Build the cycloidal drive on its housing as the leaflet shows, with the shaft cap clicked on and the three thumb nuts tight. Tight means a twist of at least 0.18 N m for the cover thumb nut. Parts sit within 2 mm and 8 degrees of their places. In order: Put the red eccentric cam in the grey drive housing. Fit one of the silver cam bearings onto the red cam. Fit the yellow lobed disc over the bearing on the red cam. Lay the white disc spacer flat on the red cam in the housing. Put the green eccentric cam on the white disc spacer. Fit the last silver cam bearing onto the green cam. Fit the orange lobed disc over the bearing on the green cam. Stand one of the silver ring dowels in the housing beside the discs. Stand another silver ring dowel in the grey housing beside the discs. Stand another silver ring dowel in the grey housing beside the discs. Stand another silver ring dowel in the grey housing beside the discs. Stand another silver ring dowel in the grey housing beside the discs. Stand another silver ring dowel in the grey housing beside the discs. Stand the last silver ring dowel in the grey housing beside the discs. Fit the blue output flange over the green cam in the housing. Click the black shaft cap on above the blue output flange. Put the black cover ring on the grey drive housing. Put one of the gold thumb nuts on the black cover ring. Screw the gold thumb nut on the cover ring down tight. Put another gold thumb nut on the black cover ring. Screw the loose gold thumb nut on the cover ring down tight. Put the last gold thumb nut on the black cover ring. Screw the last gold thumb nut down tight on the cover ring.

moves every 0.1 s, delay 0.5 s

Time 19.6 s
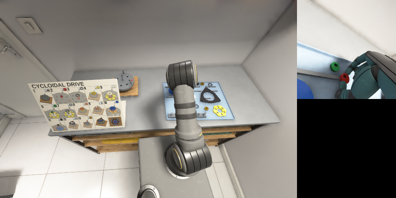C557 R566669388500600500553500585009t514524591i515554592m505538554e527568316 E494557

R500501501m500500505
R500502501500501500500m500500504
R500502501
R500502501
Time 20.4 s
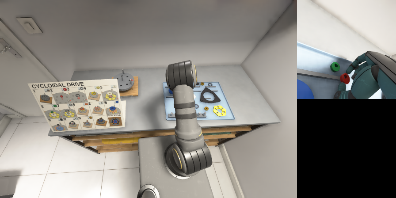C557 R566670388500600500554500584014t514521591i514558592m505537561e527568316 E494557

R501500499
hold
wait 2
Rt500503500i500497500
Rt501505500i501494500
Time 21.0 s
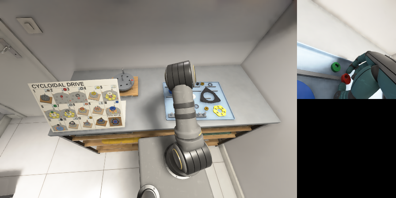C557 R566670389500600500554500584014t514521591i514558592m505537562e526569316 E494557

hold
Ri501494500
Rt499498500i500498499
Rt500501499i501497498m500500499
Rt500503498i501496497m500500497
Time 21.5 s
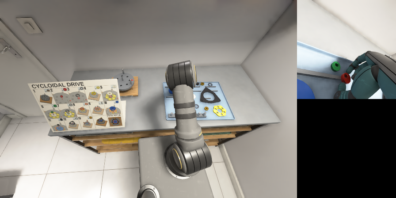C557 R566670388500600500554500584014t514521591i514558592m505537562e527568316 E494557

R500498500
R500496500t500505498i500496499m500500497
R498491500500499500500m500500497
R494486500500498500500
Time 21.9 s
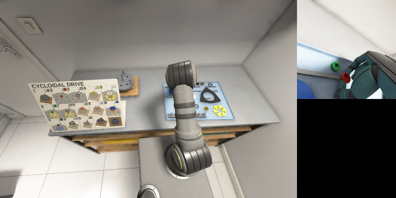C557 R566670388500600500554500584009t515524591i515553593m505537562e527568316 E494557

R481483500500495500500i501495498m500500497
R465482500500491500500
R450482500500487500500
R441481500500485500500m500500498
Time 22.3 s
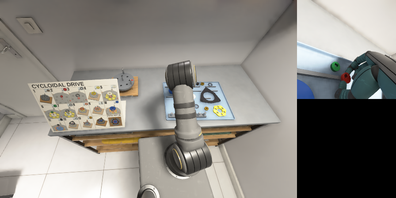C557 R566670388500600500554500584008t515524590i515552591m506537559e526568316 E494557

R436480500500484500500
R435480500499483500500
R434480501499483500500m500501499
R434481500499483500500
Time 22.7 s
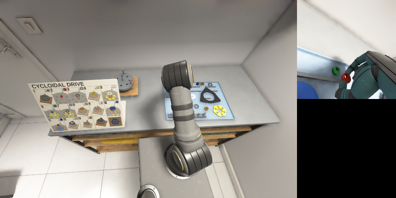C557 R561665388500600500550500587007t514525590i515552592m506537555e522566313 E494557

R434480500500483501500
R434480500500483501500e479498480
R435479501500483501500
R434480501500483500500
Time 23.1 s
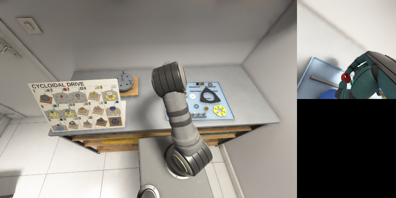C557 R541659389500600501534499594007t514525590i515552592m506537554e514562306 E494557

R434480500500483500500
R434480500500483500500
R435480500500483500500
R435480500500483500500
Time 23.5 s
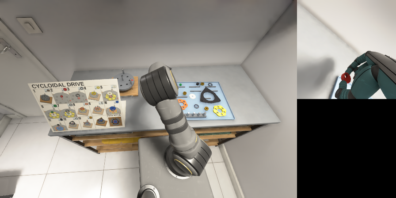C557 R520653389500600500516500599008t514525590i515552592m506538553e507561299 E494557

R435480500500483501500
R435480500500484501500e487510497
R438481500500484501500
R443483500500485500500
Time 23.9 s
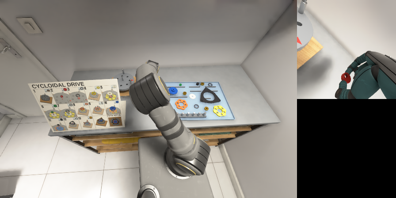C557 R498646389500600500497500600008t514525590i515552592m506538553e501562294 E494557

R452488500500487500500
R462494500500490500500
R476502500500494501500
R489507501
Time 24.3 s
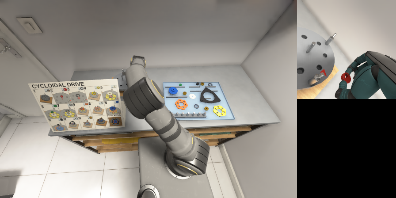C557 R477640389500600500478500598008t514525590i515552592m506538553e497564292 E494557

R498507501
R501504501
hold
hold
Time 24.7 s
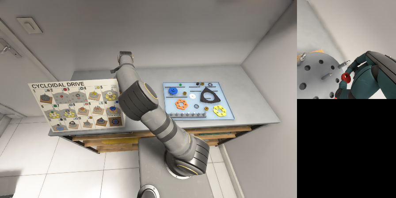C557 R460636389501600500464500593008t514525590i515552592m506538553e494567293 E494557

hold
hold
hold
hold
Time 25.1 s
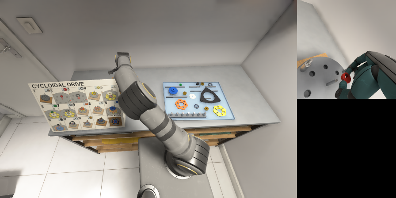C557 R457638389500600500462500592008t514525590i515552592m506538553e493569294 E494557

R502499500t501503499
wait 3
R501504501502497501500
R501508502504494501500
R501512502505492501500
R501513502505492501500
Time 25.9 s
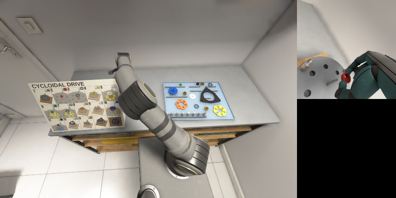C557 R457638389500600500462500592008t515525590i515552592m506538553e493569294 E494557

R502511502505493501500
R502508501504495501500
hold
R501502500
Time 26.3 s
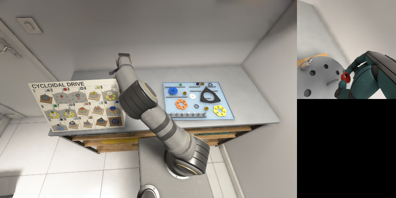C557 R457639389499600502459498591008t515525590i515552592m506538553e494568295 E494557

hold
hold
hold
hold
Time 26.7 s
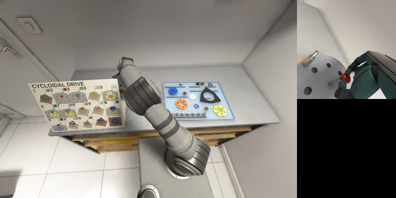C557 R457642390498600507452493587008t515525590i515552592m506538553e497567297 E494557

R501502500
R500504500500499499500
R500506500499499498500
R500507501
R501507501
R501507501
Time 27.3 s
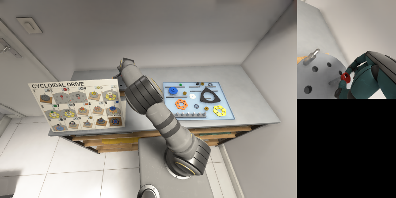C557 R457643390498600508451492587008t515525590i515552592m506538553e497567297 E494557

R501507500
R501507500
R501507500
R501507500
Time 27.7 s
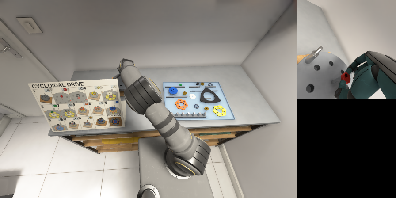C557 R457645390499600507450494587008t515525590i515552592m506538553e497568298 E494557

R501508500
R501508500
R501507501
R501507501
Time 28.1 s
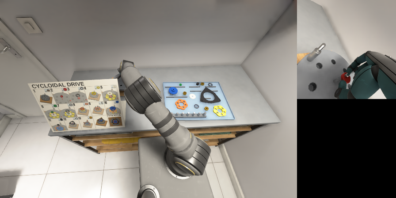C557 R457648390499600507450494587008t515525590i515552592m506538553e497568299 E494557

R501507500
R501507500
R501506500
hold
